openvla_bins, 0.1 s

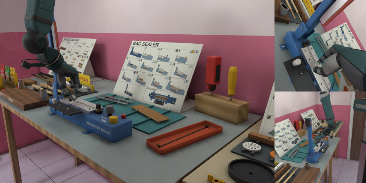R -234 16 878, 21 96 21, 43 -28 86, 5, tips 16 30 124, 16 56 126, 6 44 67. Base. Camera 1138, -1 -96 -26

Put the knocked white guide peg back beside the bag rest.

128 129 128 125 121 118 0 128 128 128 128 128 128 128 128 128 128 128 128
